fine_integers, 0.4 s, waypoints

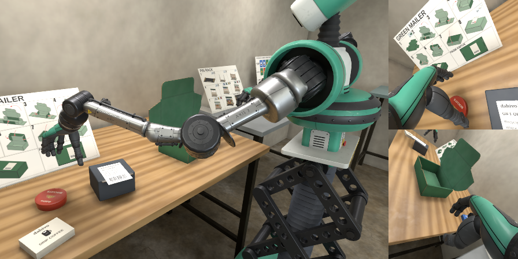R 411 -310 932, 15 20 -97, 62 74 25, 50, tips 15 14 124, 24 80 125, 7 80 126, -10 40 66, -21 39 60. L 585 561 912, 0 -1 -100, -100 -9 0, 96, tips 15 12 123, 21 -104 125, 4 -106 125, -12 -107 121, -27 -101 104. Base. Camera -142 920 1308, 54 -76 -36, -80 -60 6
41116,-30973,93167,10407,28573,3678,5025,1498,1432,12434,2374,7955,12520,656,7958,12553,-1021,4002,6624,-2095,3939,5971,58508,56076,91220,23192,-21101,175,9600,1511,1228,12299,2122,-10428,12471,424,-10584,12517,-1240,-10712,12150,-2745,-10128,10389,0,0,0

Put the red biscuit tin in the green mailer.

41114,-30944,93133,10415,28578,3671,5076,1508,1453,12426,2367,7877,12504,662,7990,12524,-1024,3997,6641,-2142,3945,5963,58508,56103,91132,23185,-21096,172,9600,1544,1190,12327,2128,-10632,12441,427,-10603,12515,-1236,-10707,12154,-2825,-10449,10187,-100,4576,0
